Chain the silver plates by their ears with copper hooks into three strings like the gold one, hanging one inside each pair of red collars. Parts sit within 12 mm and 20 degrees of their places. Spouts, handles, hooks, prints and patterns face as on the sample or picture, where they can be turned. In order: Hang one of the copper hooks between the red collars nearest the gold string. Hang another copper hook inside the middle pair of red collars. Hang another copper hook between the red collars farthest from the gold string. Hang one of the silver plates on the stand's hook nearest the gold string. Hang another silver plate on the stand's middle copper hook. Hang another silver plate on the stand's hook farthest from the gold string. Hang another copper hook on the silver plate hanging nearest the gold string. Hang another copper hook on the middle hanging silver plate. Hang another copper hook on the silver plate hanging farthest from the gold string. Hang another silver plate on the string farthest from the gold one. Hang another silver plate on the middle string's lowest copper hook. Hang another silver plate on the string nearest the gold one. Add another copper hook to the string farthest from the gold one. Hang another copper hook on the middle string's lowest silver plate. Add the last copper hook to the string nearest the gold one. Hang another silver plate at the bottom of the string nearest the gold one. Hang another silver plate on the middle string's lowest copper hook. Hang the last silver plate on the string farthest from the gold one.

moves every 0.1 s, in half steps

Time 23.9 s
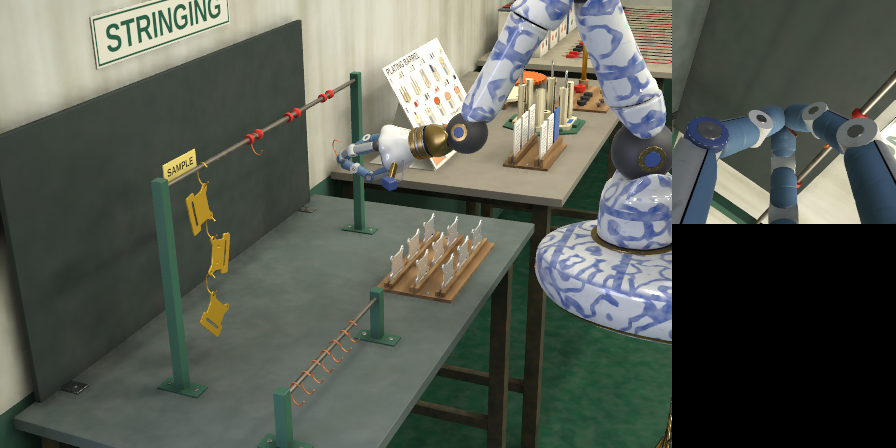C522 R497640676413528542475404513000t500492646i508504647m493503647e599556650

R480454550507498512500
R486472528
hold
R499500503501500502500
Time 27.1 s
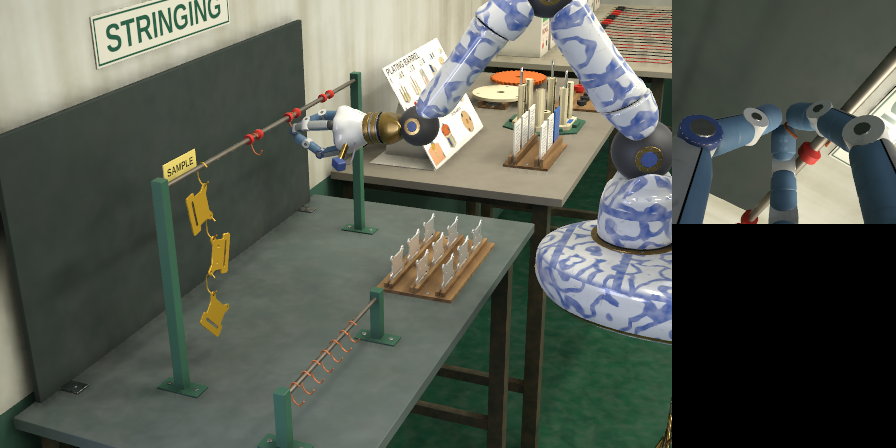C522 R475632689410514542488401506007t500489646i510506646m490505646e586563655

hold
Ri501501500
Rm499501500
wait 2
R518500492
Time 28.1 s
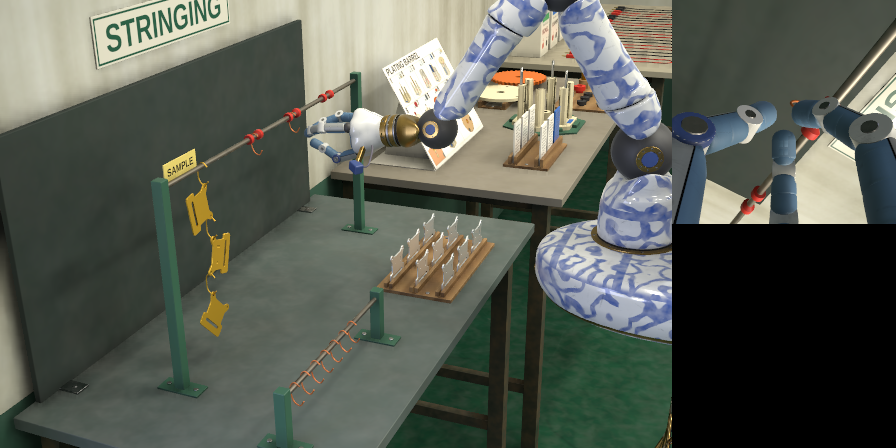C522 R484632683410514542488401506014t500485646i513507646m487508647e591560653

R543536434494504501500t500496500i503502500m498502500
R534548423493504499500t500493500i505503500m495503500
R529556414493502499500
R527558409495502498500
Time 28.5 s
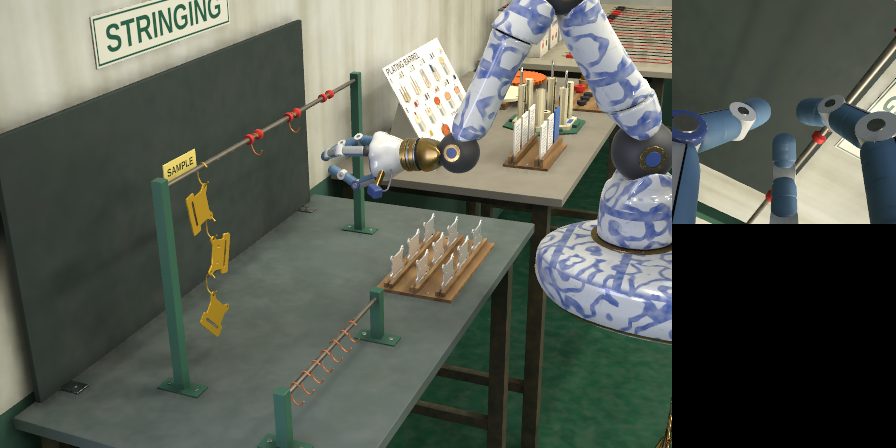C522 R492642668411516543488401512024t500479646i517510646m483510647e589561647

R526554407496500500500
R527552409497498499500
R528552408498496497500
R526552407498496497500e466532460
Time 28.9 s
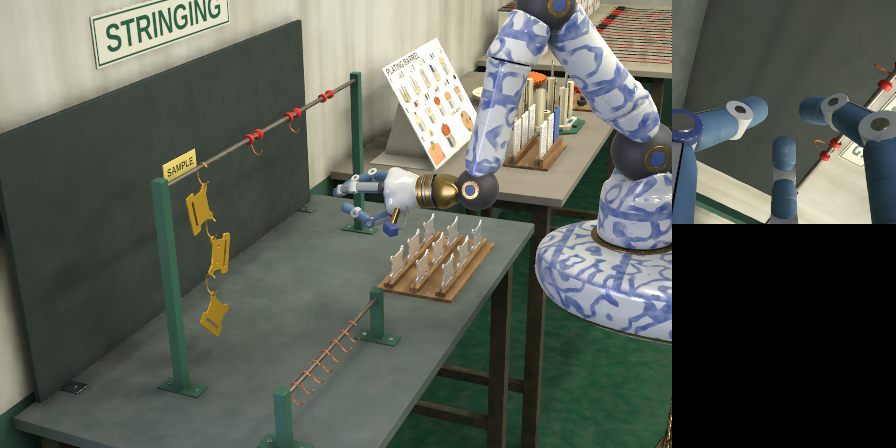C522 R498653649411518541487402514027t500478646i518510646m482511647e582567638

R526552407500496496500
R525554410500496496500
R526554407502496495500
R524556408502496495500
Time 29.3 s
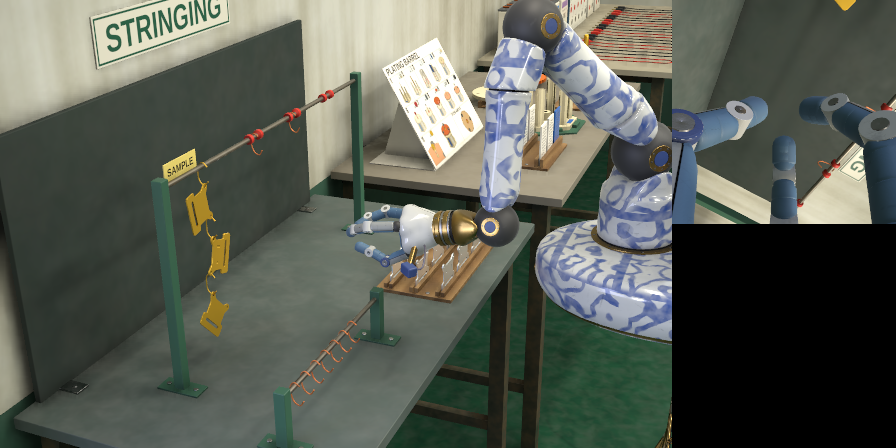C522 R504665629410521539483402514027t500478646i518510646m482511647e575575628

R522558409502496495500
R521560412502498492500
R520564413502498492500
R516568415500500491500
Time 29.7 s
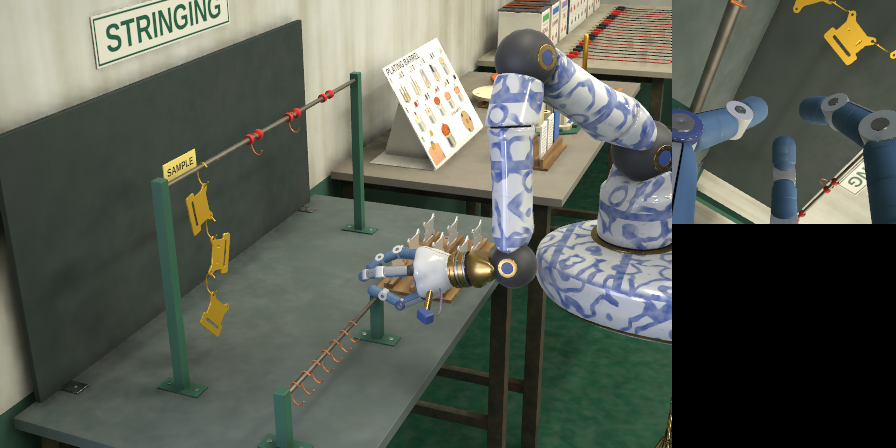C522 R508677610411525538478403512027t500478646i518510646m482511647e570586616

R514570419500502491500
R506568434500502491500
R498564453499502494500
R484556477498502497500
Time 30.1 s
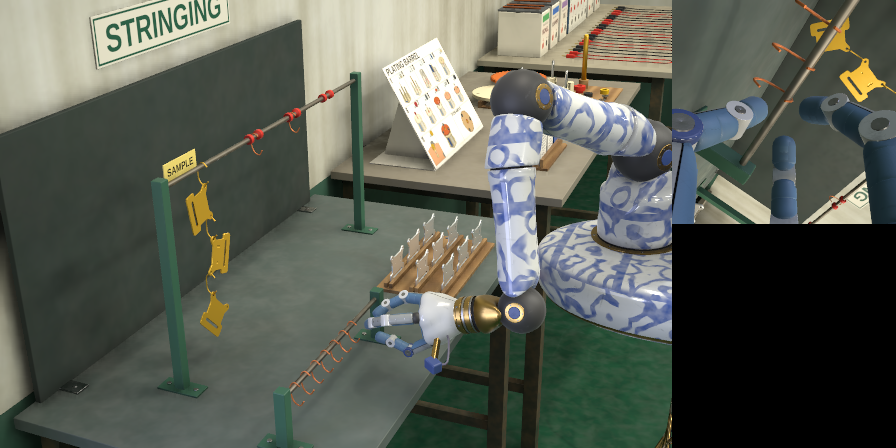C522 R510692597413530540473405513027t500478646i518510646m482511647e568599606

R476544495
R483526503
hold
hold
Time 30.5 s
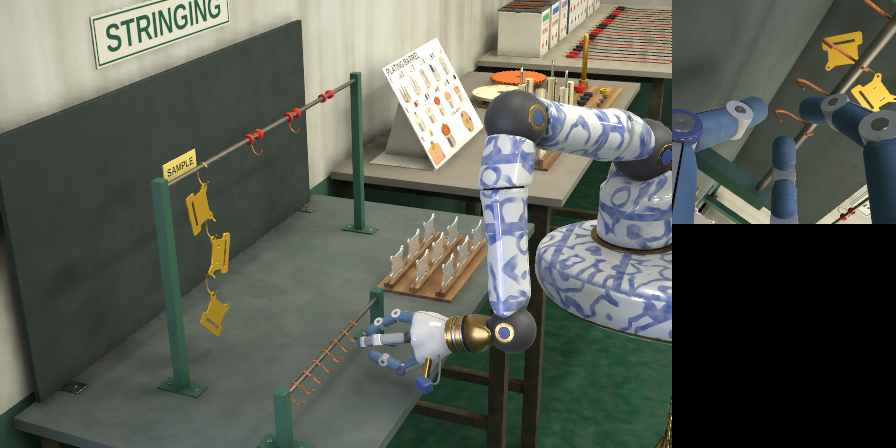C522 R507698596414530540473405513027t500478646i518510646m482511647e566605605

hold
R495504512501500497500t500502500i498499500m503498500
R491508524t500504500i496498500m505497500
R487510526
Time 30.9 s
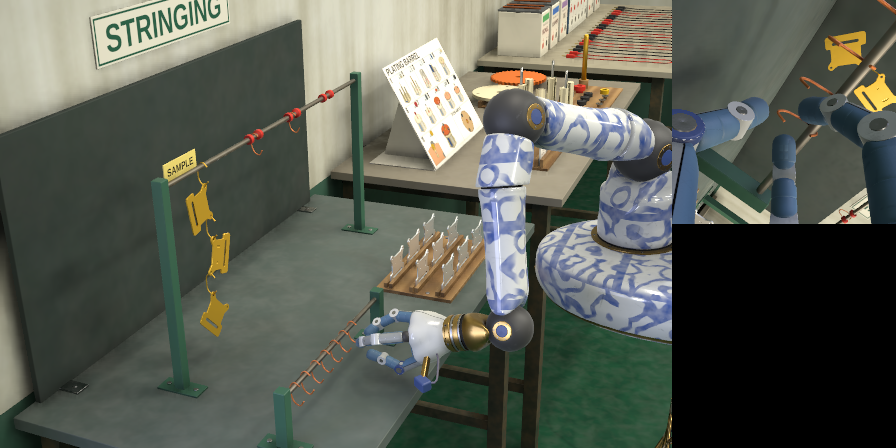C522 R505699598414531540472405513023t500480646i517510647m484509647e565605606

R487510521t500504501i496498500m504498500
R487508514t500504501i497498500
R485506511t500501500i499499499m502499499
R488504507t500502499i496498499m504498499
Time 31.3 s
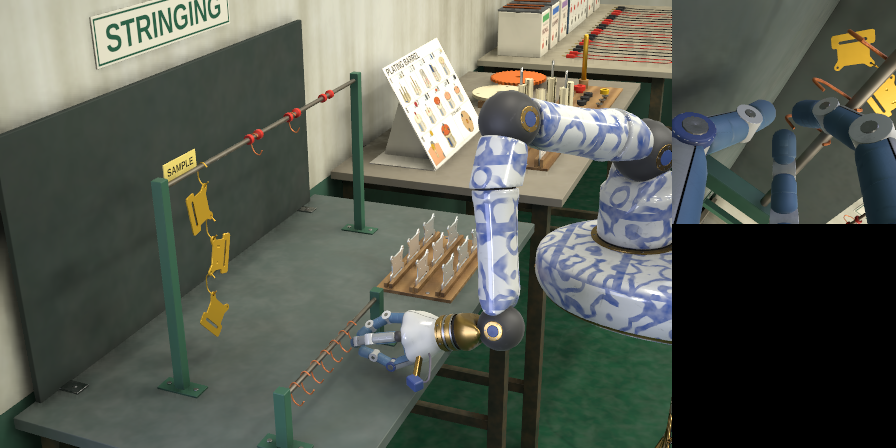C522 R503701601414531540472405513014t500484647i513507646m487507647e563606608

R489502504t500502500i499500500m501500500
hold
R498500501t500501500
Rm499500500
Rt500505500i497498500m504497500
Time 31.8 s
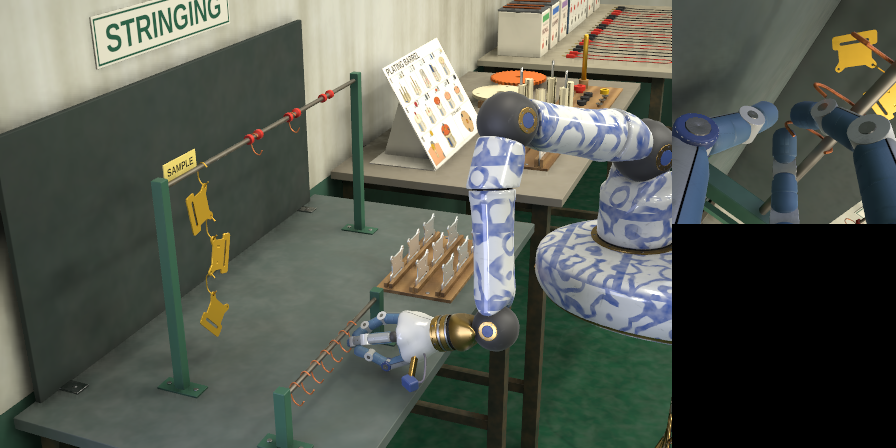C522 R501701602414531540472405513011t500486646i512507646m489507647e563607608

hold
Rt500505500i496498500
Rt500505500i496498500m505497500
Rt500505500i496498500m504497500
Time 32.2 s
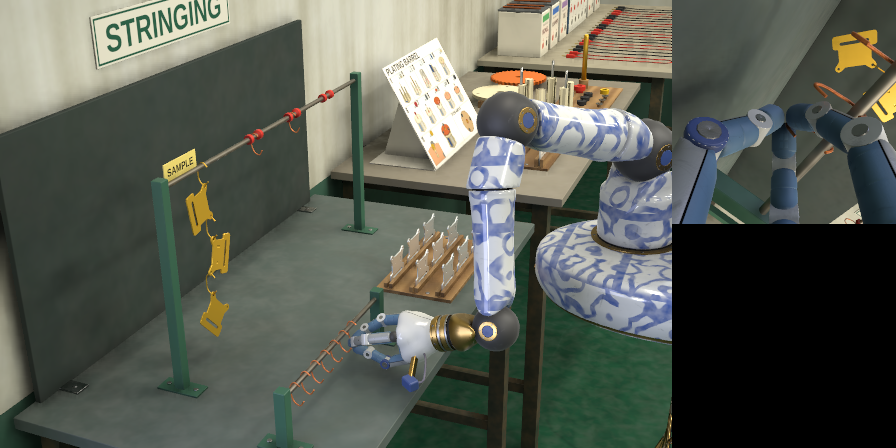C522 R501701602414531540472405513002t500492647i508505647m492504647e563607608

Ri498498500m504498500
Rt500502498i497498497m503498497
hold
R500496500
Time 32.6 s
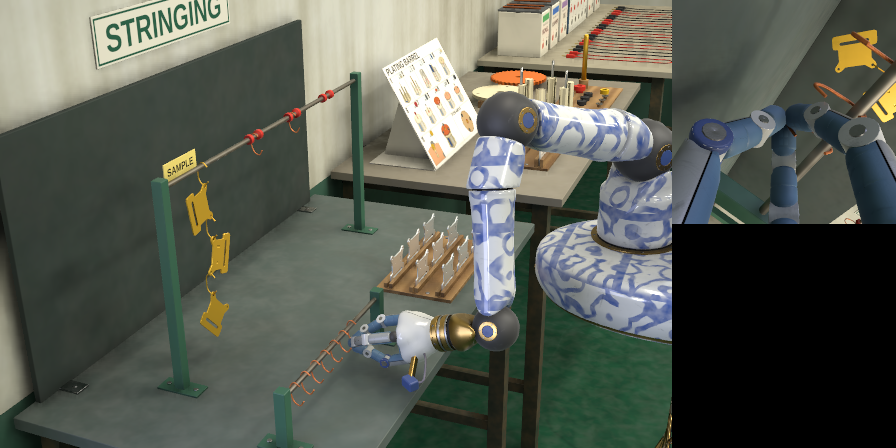C522 R501701602414531540472405513000t500493647i508505646m494503647e563607608

R501488502i497499499m502499499
R505484502
R508482502
R511486499
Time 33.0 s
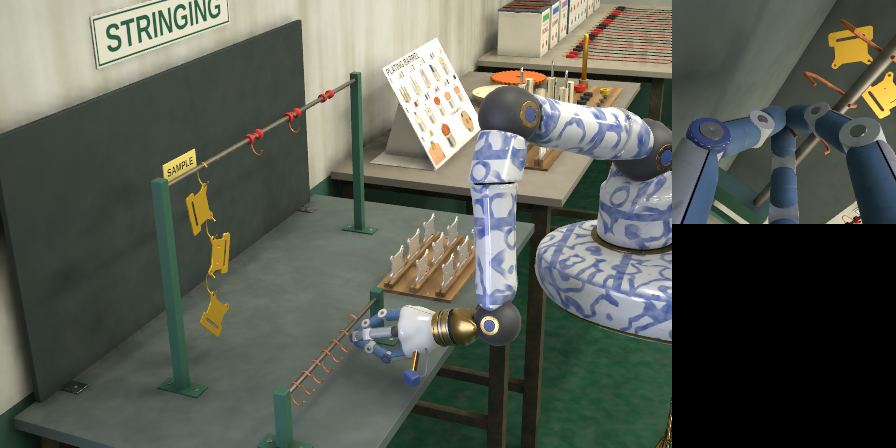C522 R502699602414531540472405513000t500493646i508505646m493504647e564604609

R510490497e499490507
R507492496
R506494499i497498498m504500498
R501500502
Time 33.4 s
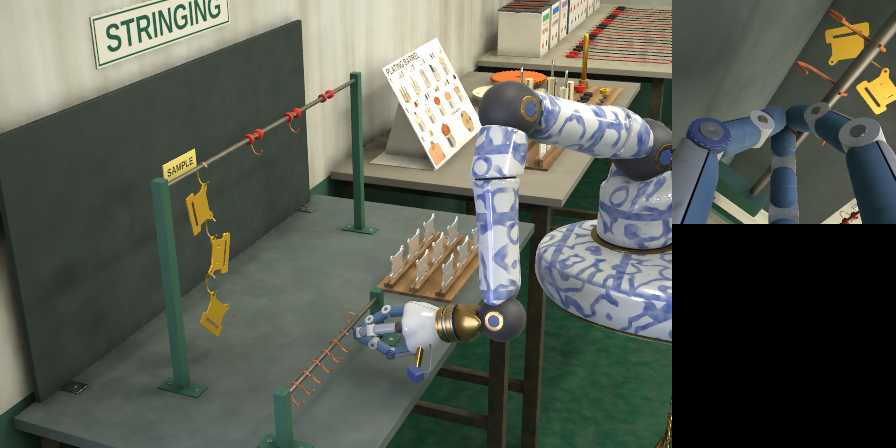C522 R504697602414531540472405513000t500493646i508505647m493504647e564603609

R490508510
R482516517497500495500
R484518516494500490500
R494518510492500482500
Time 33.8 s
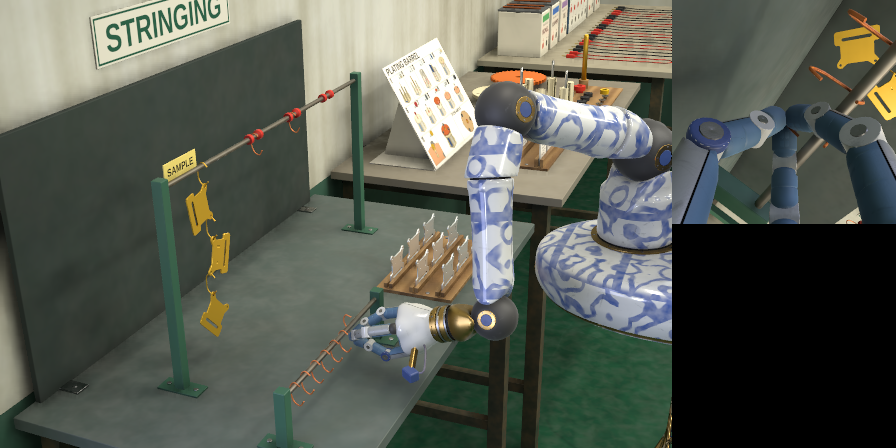C522 R501700604415535540468406515000t500493646i508505646m494504646e562603612

R506518499488500475500
R522514490487500473500
R535504485488500475500
R544494480492500482500
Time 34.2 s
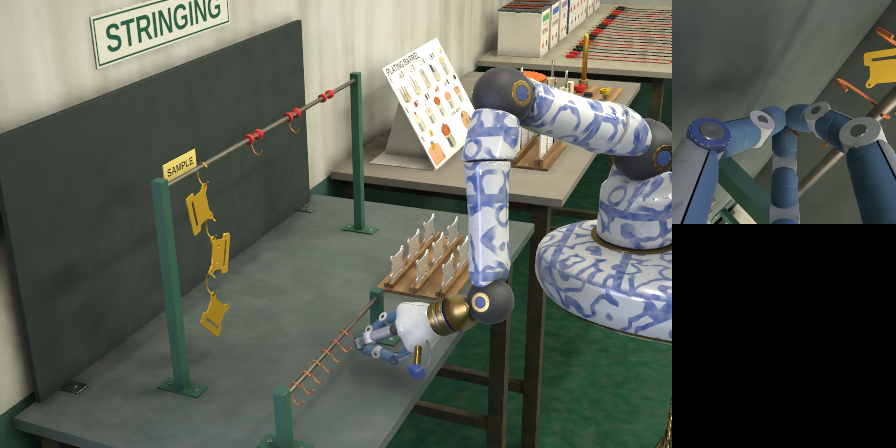C522 R505703603423552536453415522000t500493646i508505646m494504646e562598617

R544482480497500495500
R537464484505500509500
R527442487508500518500
R516444491507500517500
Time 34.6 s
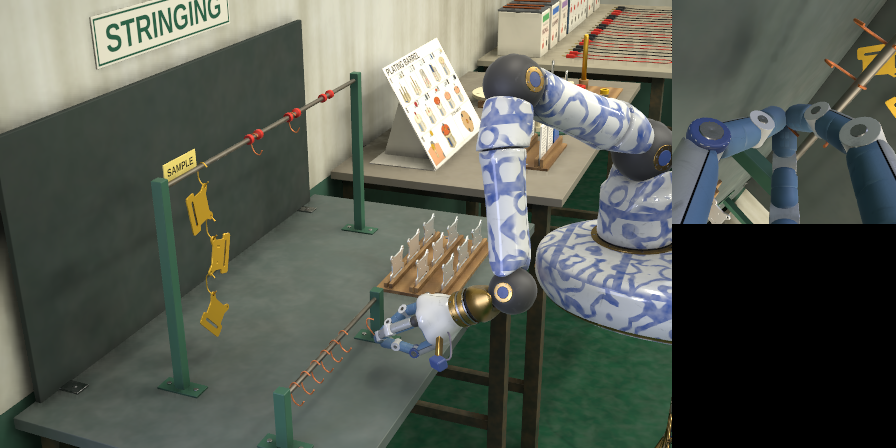C522 R513696599421549536455413521000t500493646i508505646m494504646e567593614

R507468496
hold
hold
R500500500501502502500
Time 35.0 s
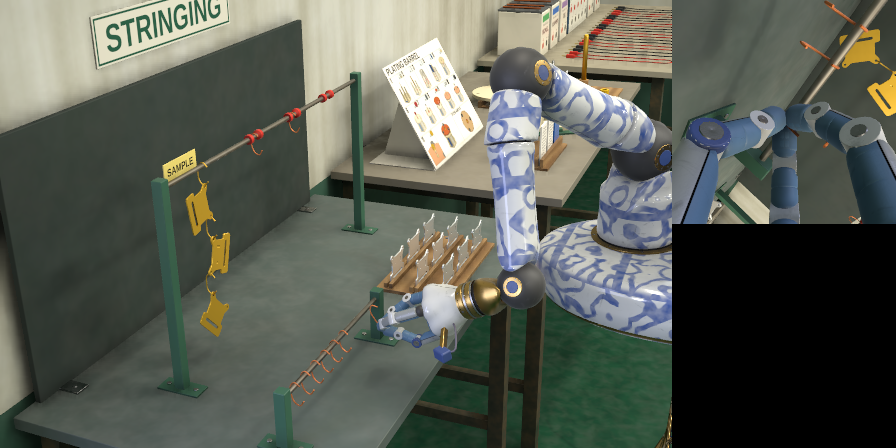C522 R514692598419546537458411519000t500493646i508505646m494504646e569591613

hold
hold
R502476540493506499500
R503454579488510500500
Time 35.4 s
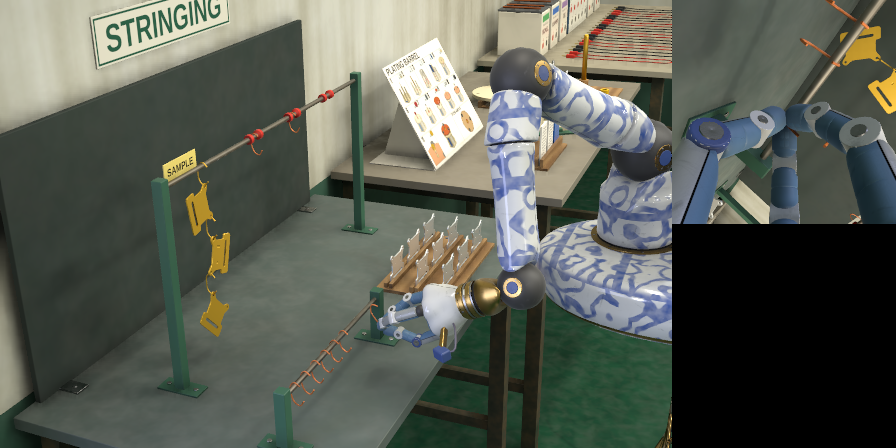C522 R514690601420546538459411521000t500493646i508505646m494504646e569589615

R502444600487512498500
R496448599491512496500
R490450600495510496500
R487450602497508495500
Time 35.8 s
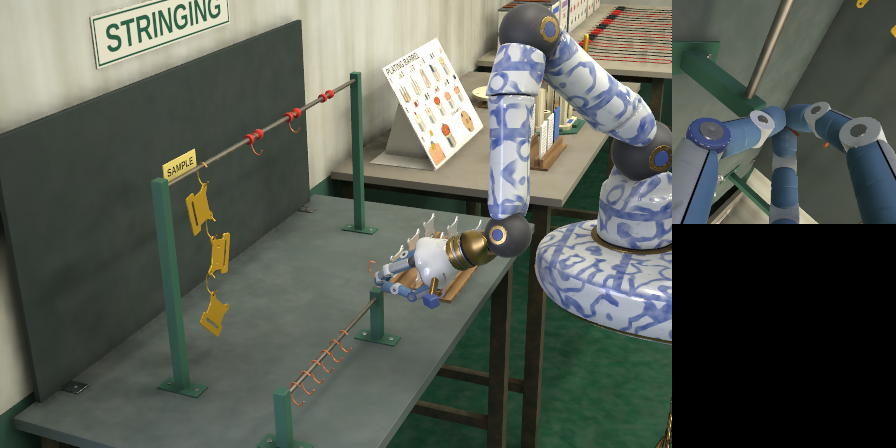C522 R513679622424550540459414530000t500493646i508505646m494504646e575574630

R484452601501506493500
R483454599503504494500
R481458600506500494500
R479460601506498494500
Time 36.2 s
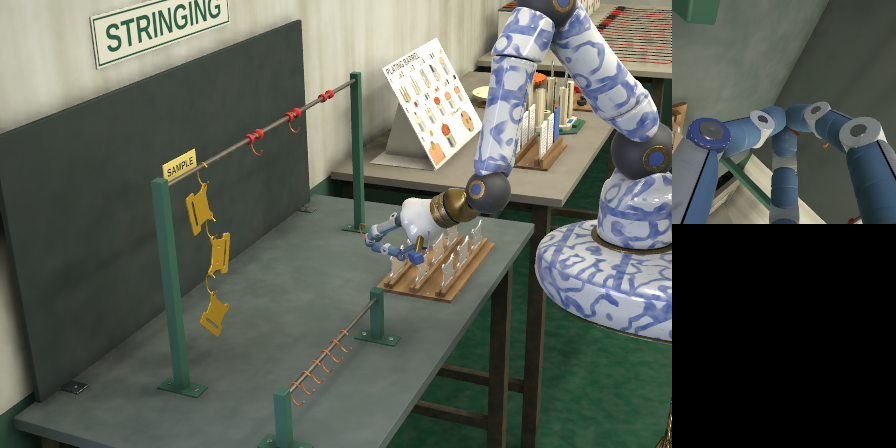C522 R509670643427553543456415530000t500493646i508505646m494504646e584565642

R479460601509498495500t500501500m502499499
R481458600511496499500
R484458601510494501500
R487458602511494503500
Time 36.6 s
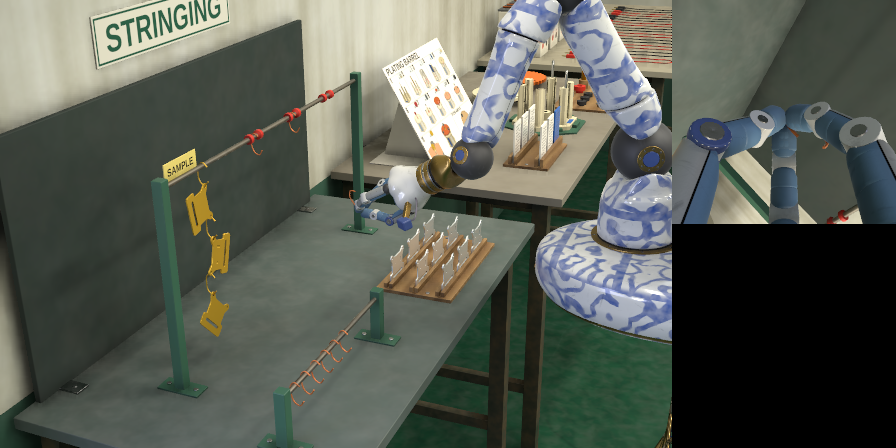C522 R505661664426551544454414523000t500493647i508505646m494504646e592559650

R491460602510494506500
R496460601509492508500
R502456600510492513500
R508456599510494517500
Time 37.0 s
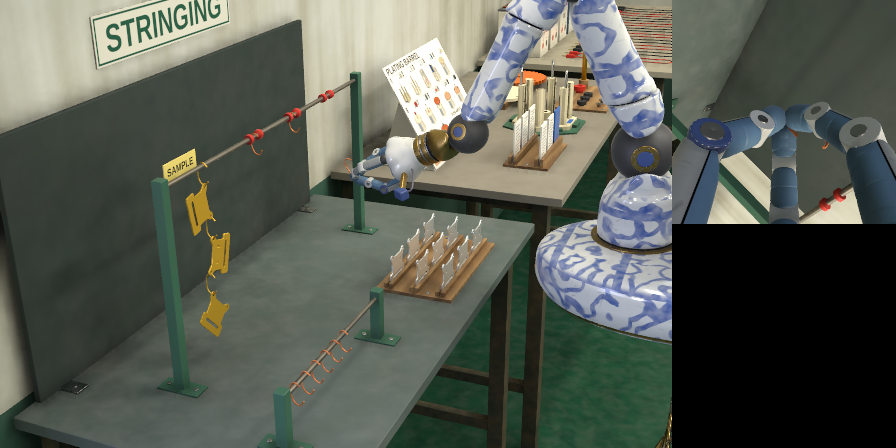C522 R504652686421543544458410514000t500493647i508505646m493504646e598557657

R516454597508494523500
R524454595506494527500
R529452587505496529500
R527454579503498530500e517504541
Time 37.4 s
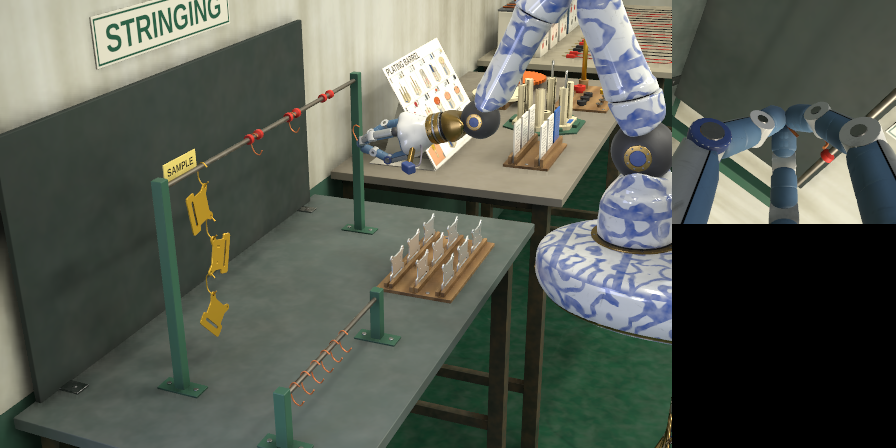C522 R508642706414527543474404508000t500493647i508505646m493504646e603556664

R512456567502498524500e513504534
R498460554502498515500
R493476529
R497492511502500503500
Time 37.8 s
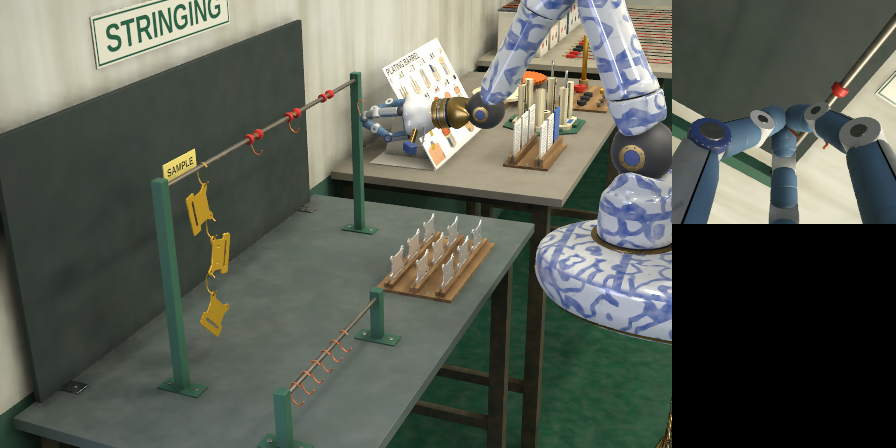C522 R510634717411516542485401507000t500493647i508505646m493504646e605556669

hold
hold
R480498505498500497500
R458498510496500493500
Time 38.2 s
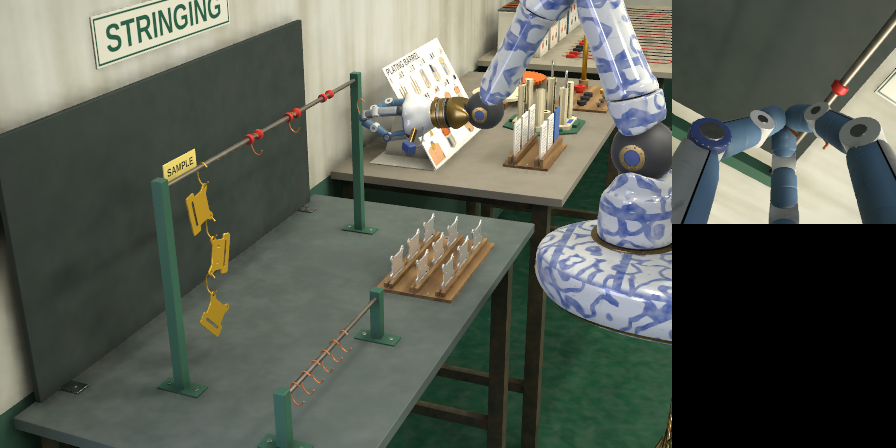C522 R508634717411516542486401507000t500493647i508505646m493504646e605556669

R445504513496500493500
R443508514
R446508515
R452508516
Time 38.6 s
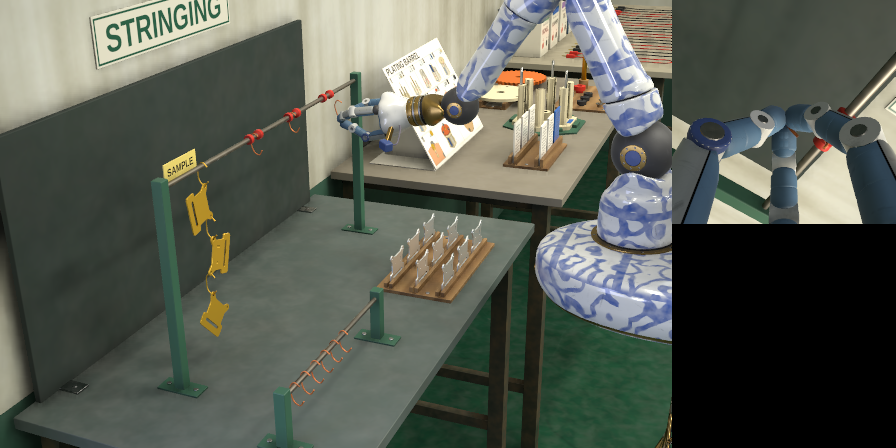C522 R497635720411519542483402508000t500493647i508505646m493504646e599560672

R457504518
R462498517
R472488516
R481478511
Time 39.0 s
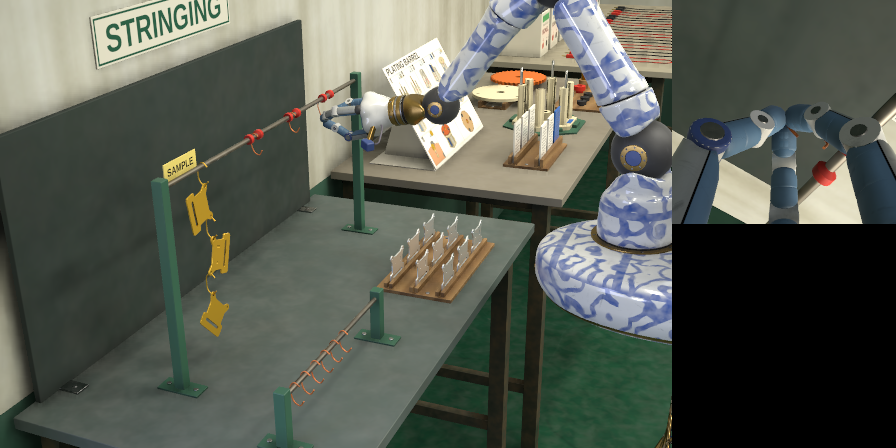C522 R489635724411519542483402508000t500493647i508505646m493504646e594562674

R494476506
R501478502
R508482498
R513488495
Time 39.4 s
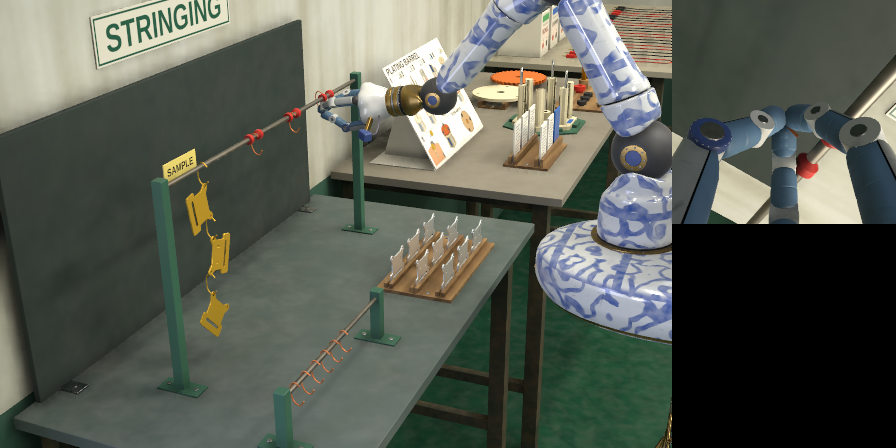C522 R488630724411519542483402508000t500493647i508505646m493504646e596561673

R515496494502500503500
R513502495504500507500
R507510496506500510500
R502514496505500513500i497499499m502500499
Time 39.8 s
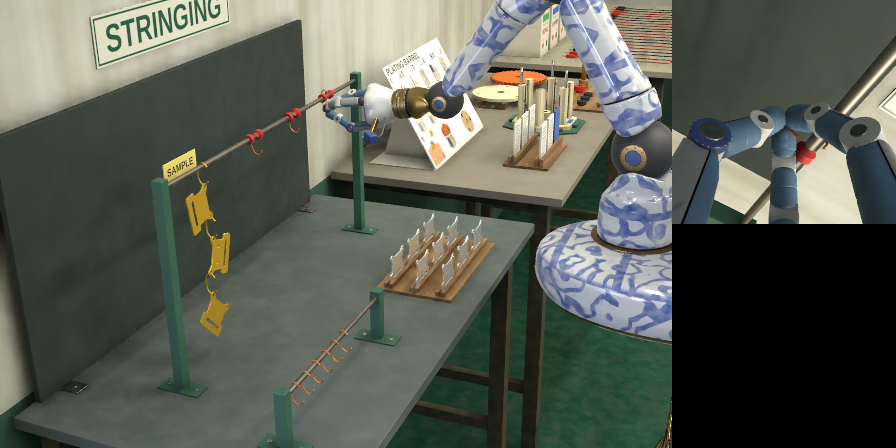C522 R491631723410514542487401506000t500493647i508505646m493504646e596561673

R501510497t500501500i499500500m501500500
Rt500499500i501500500m499500500
Rt500498500i501500500m499501500
Rt500497500i502501500m498501500
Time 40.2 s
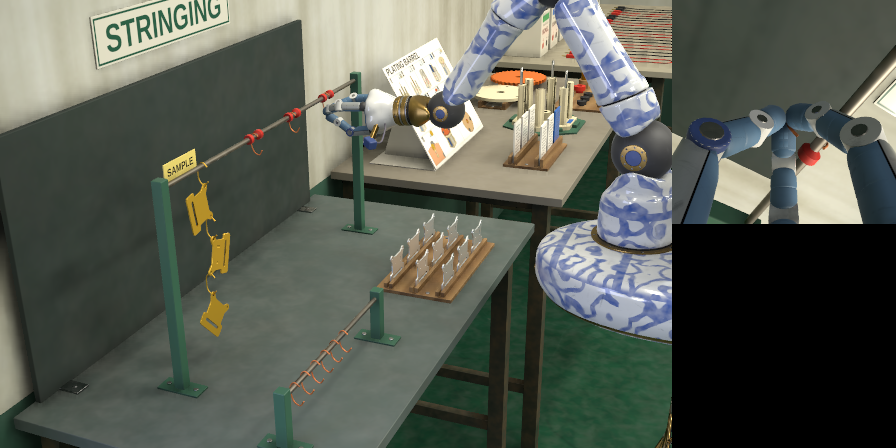C522 R491632723410510542491401505002t500492647i509505647m492504647e595562675

Rt500497500i502501500m498502500
Rt500493500i505503500m495503500
Ri504502500
Rt500496500i502501500m496502500
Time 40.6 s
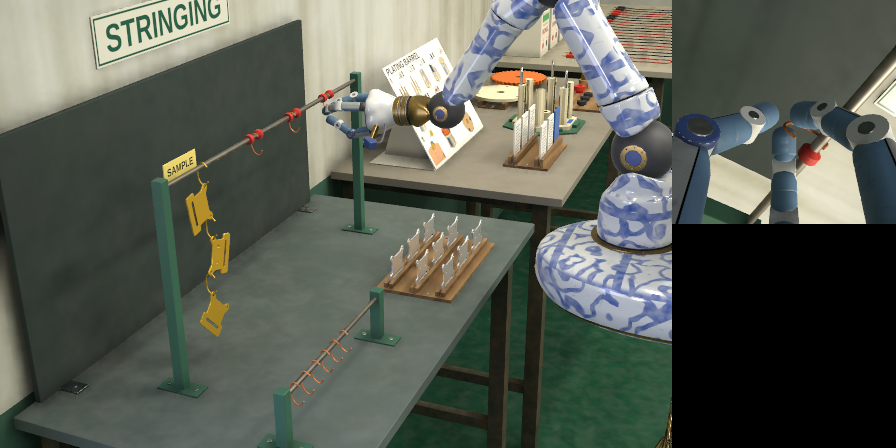C522 R491632723410510542491401505012t500486647i513507646m489507646e595562675

hold
hold
hold
R518500492
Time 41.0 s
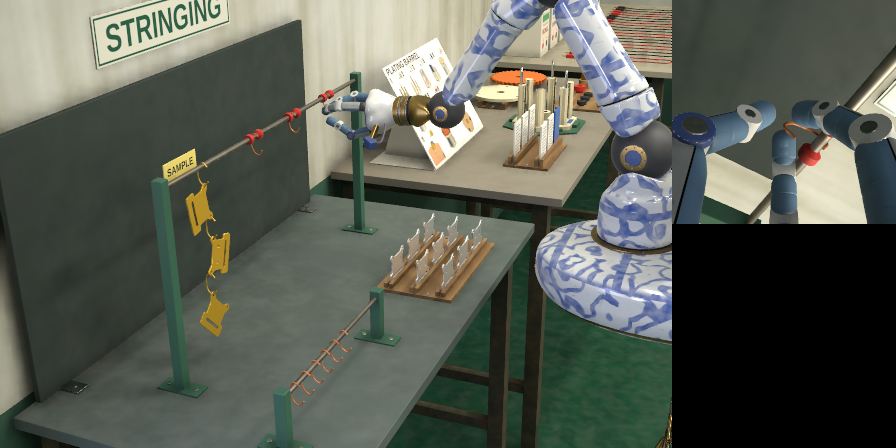C522 R491632723410510542491401505015t500485647i513507646m487508647e595562675

R537500484
R549500477498502501500
R551506476493504504500
R543518475480514509500
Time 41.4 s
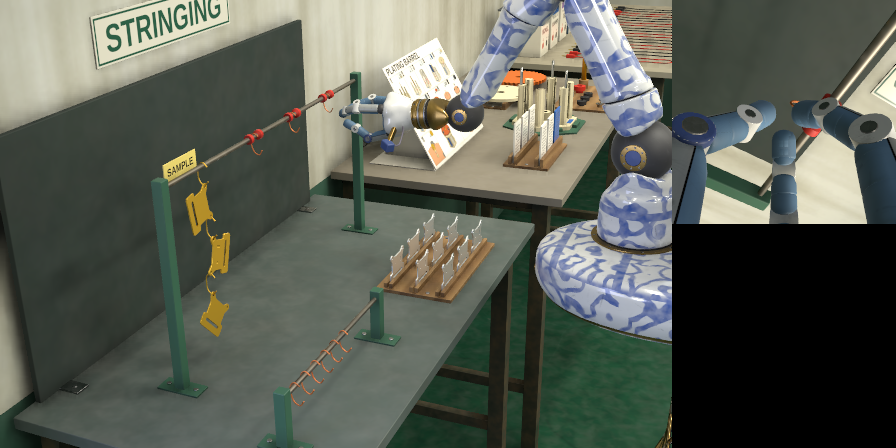C522 R501633718411510544493401509015t500485647i513507646m487508647e599559672

R534530479468522513500t500497500i503502500m498501500
R519544480458532519500m497502500
R512552484453538522500
R510554481452542525500
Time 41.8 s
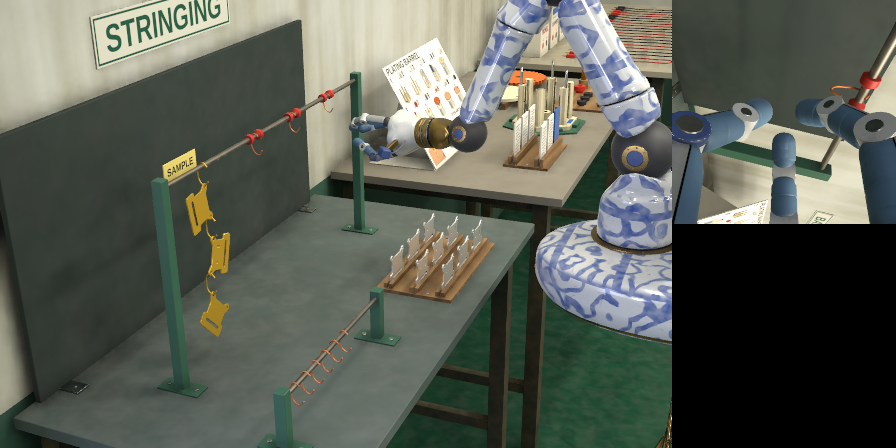C522 R505642715421514560512408538020t500482647i516509646m484509647e595561671

R510550478454544524500
R510548478454544524500
R510546478457544525500
R511546475458546524500
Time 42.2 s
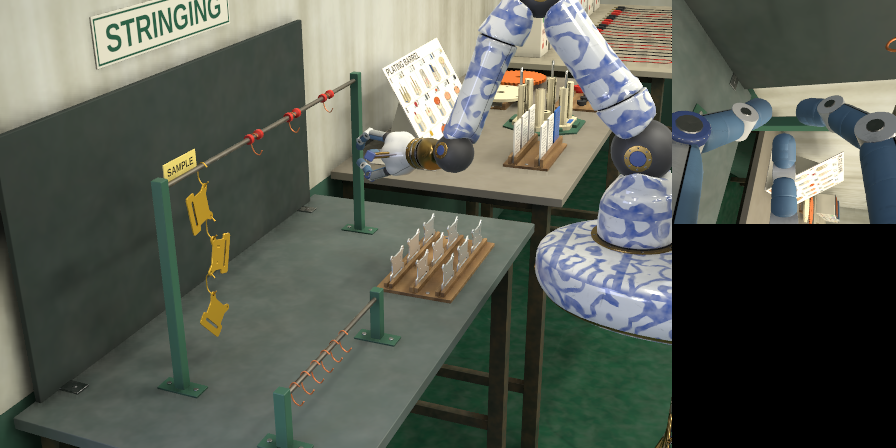C522 R508653710439524575542429557021t500482647i516509646m484509647e586566669

R512544472458548524500
R512542472460548523500
R515542473460548523500
R514540472462550522500
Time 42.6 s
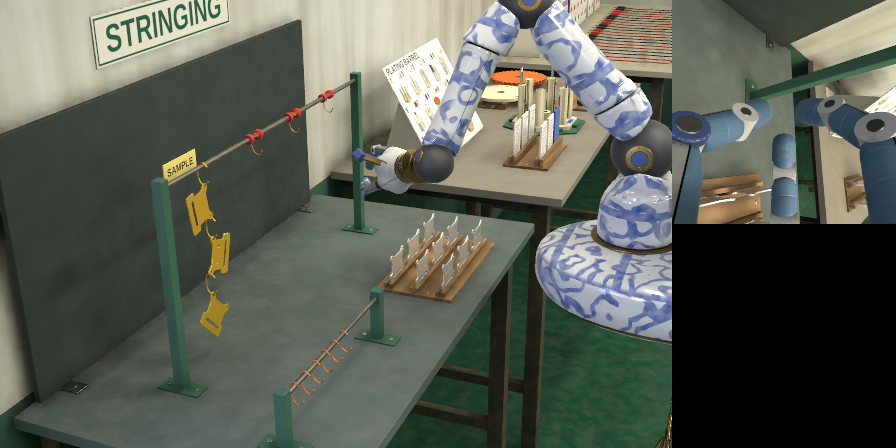C522 R511662705461539583571456554021t500482647i516509646m484509647e580570668

R513538470462550522500e479520507
R513538470463550521500
R514536472465550520500
R514534469467552519500
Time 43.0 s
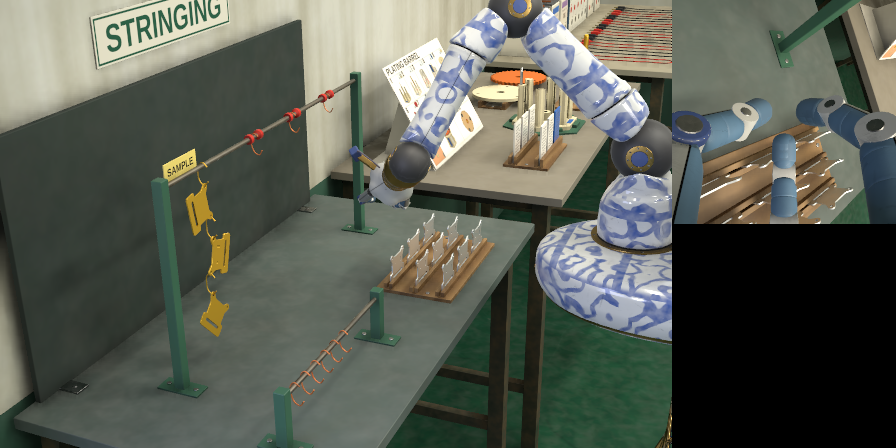C522 R515671698484557581592480533021t500482647i516509646m484509647e575574669

R514534469467552519500
R513534470469554518500
R513532470469556515500
R513532470471556514500
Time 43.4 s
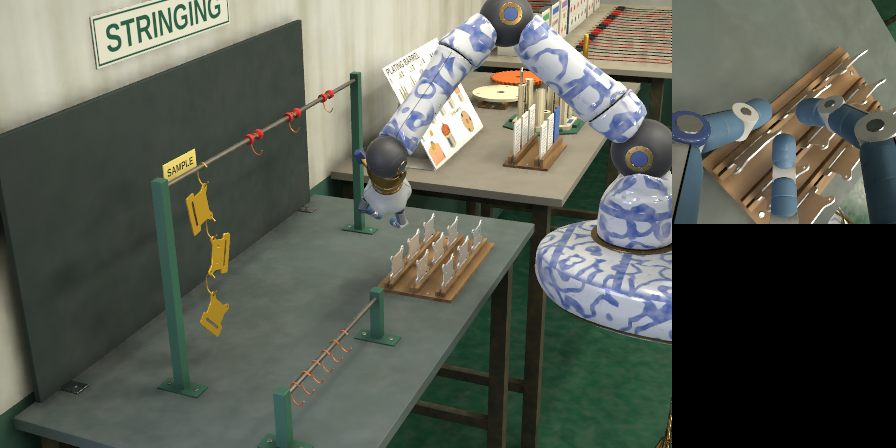C522 R518678691506573568600495497021t500482647i516509646m484509647e572578671

R513530470473556513500
R510532473476552511500
R508536477480546509500
R507544484488532507500e484530521
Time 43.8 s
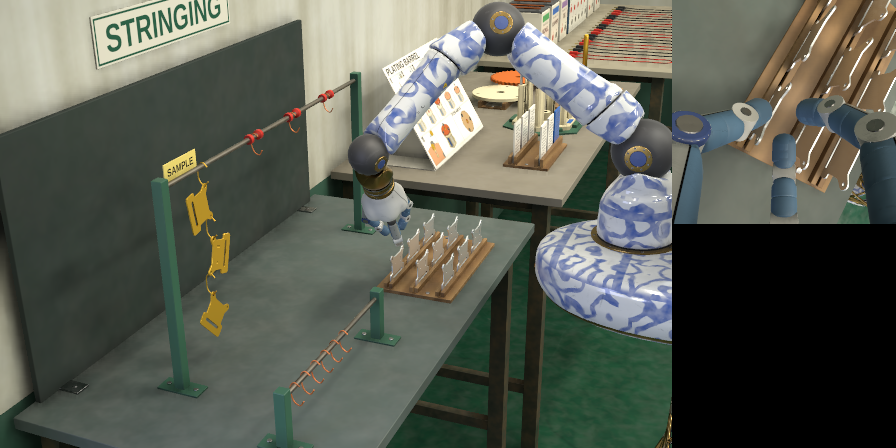C522 R521686685521584551593500462021t500482647i516509646m484509647e569583675

R505546493493518504500
R501530497
R500512500
R502500499500500500500
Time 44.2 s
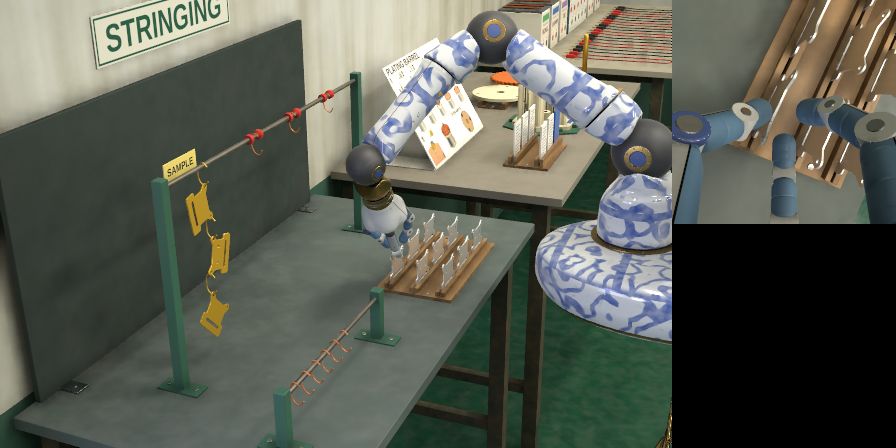C522 R521691684522585548591500458021t500482647i516509646m484509647e567587677

hold
R500502500
R497518499
R496536498501500502500
R496540498
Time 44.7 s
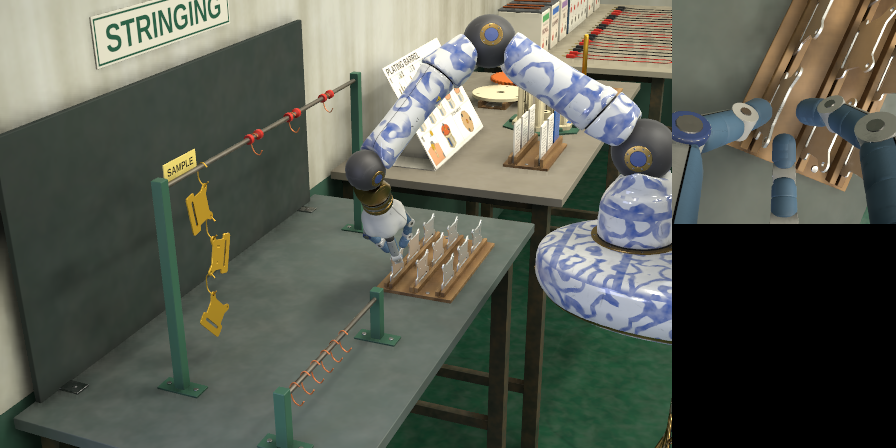C522 R521695684522585548591500458021t500482647i516509646m484509647e565589677

R499534498t500502500i498499500m502499500
R500526500t500504498i496497498m505497498
R500520500t500502500i499499500m502499500
hold
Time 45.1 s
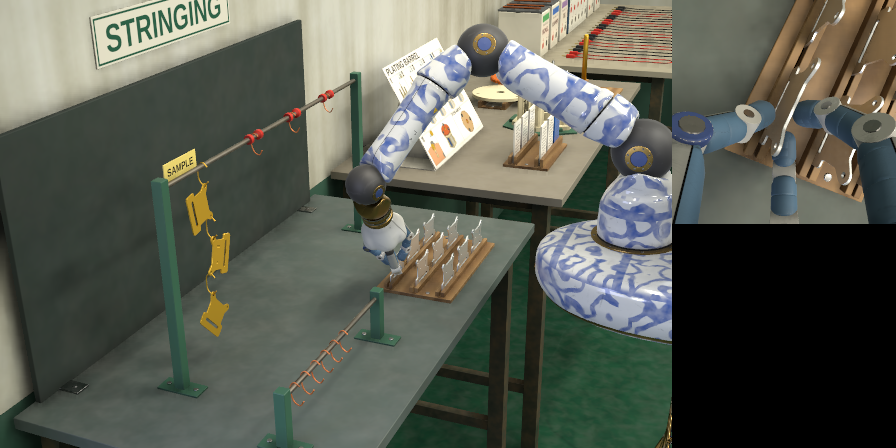C522 R520701684522585548590501457015t500484646i513508646m487508646e563593676

R500502500t500499501
hold
Rt500505500i496498500m504498500
hold
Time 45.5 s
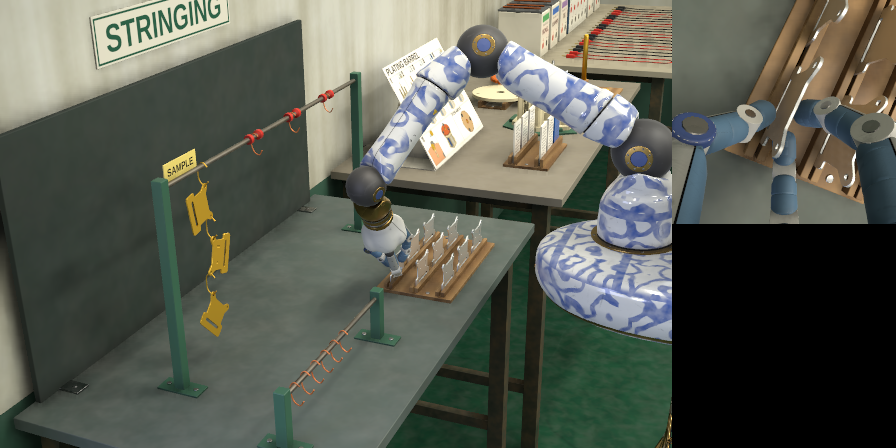C522 R520701684522585548591501457013t500486647i513507647m487508647e562593676

Rt500505500i496498500m504497500
Rt500505500i496498500m504497500
Rt500505500i496498500m504497500
Rt500500499i496497500m505497500
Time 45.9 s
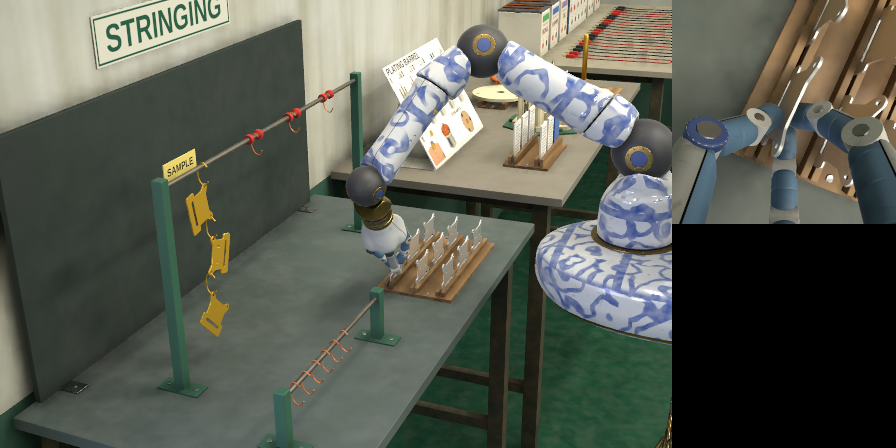C522 R520701684522585548591501458005t500490648i509506647m491506648e562593676

Rt500504498i497497498m504497498
Rt500509495i492494494m509494493
Rt500515493i487492491m513491490
Rt500515492i487491491m513490490
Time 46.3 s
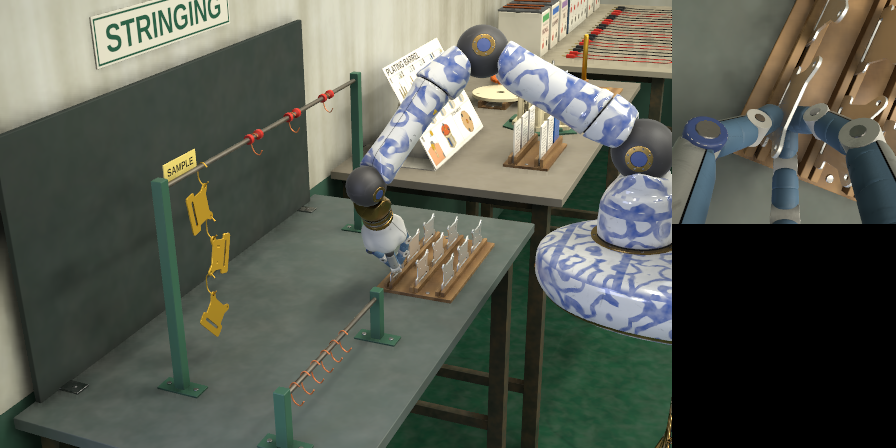C522 R520701684522585548591501458000t500491647i506505645m494505646e562593676

R500494500
R500482500
R502464499
R502448499i488490491
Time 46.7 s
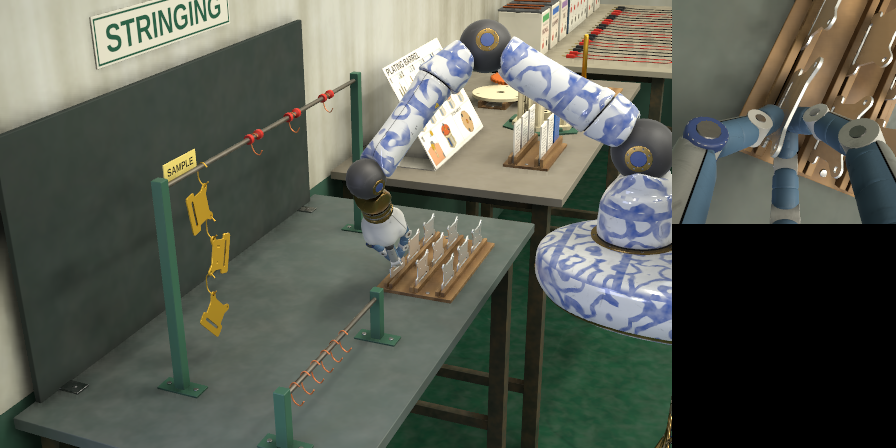C522 R520696684522585548591501458000t500492646i506505645m494505645e564591676

R501430502t500513493i487491491m514491491
R499414503
R501426502
R500462500
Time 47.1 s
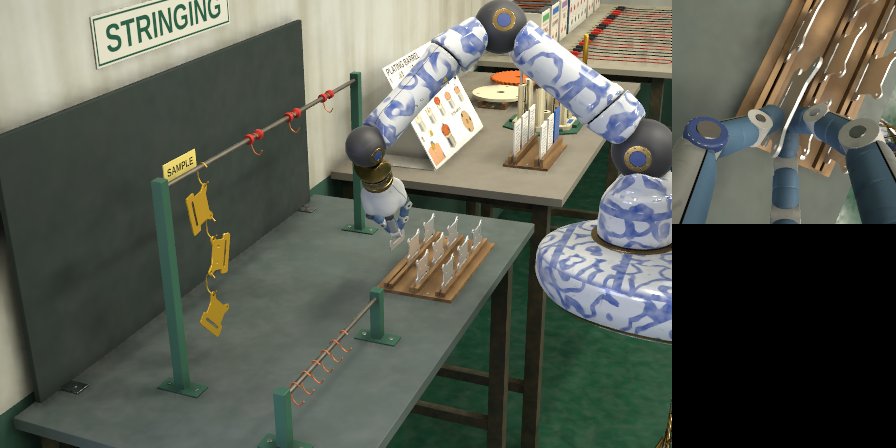C522 R521681684521585548591501458000t500492646i506505645m495505646e570582675

R500490500
hold
hold
R497470502486480503500
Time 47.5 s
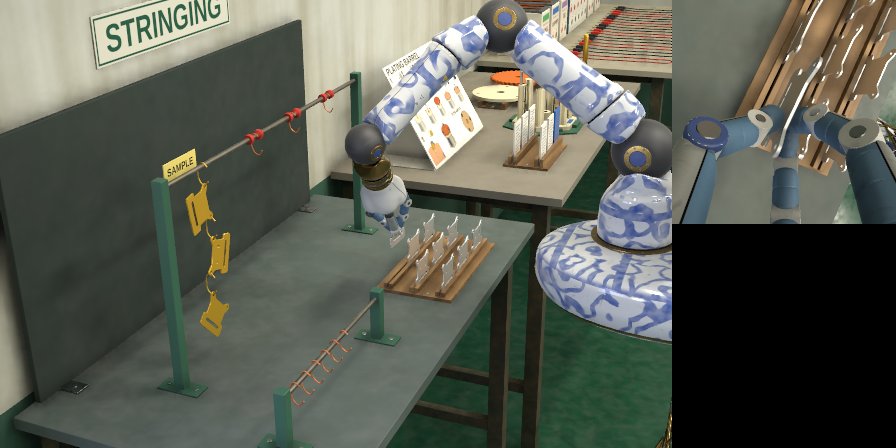C522 R520681684521585548591500459000t500492646i506505645m495505646e570582675

R491440505471460510500
R490424506464450514500
R484430504465450515500
R479436503469452518500e584462538
